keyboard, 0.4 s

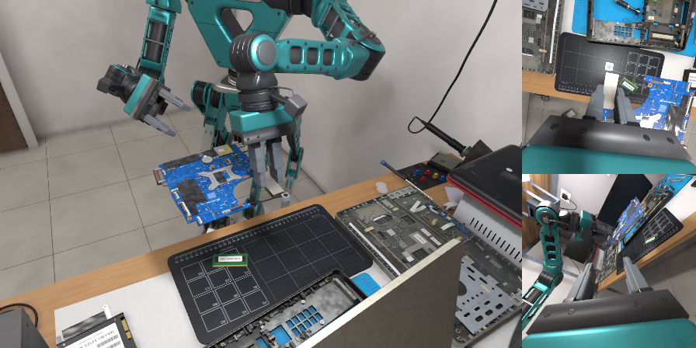R -167 385 672, 76 9 -65, -49 73 -47, 51. L 27 398 499, 15 94 -31, -88 -1 -47, 22. Camera 1319, 2 62 79, 100 -4 0

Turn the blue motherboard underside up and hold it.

R> a1 f7 s23 i7 e7 l12 x7 L> x22
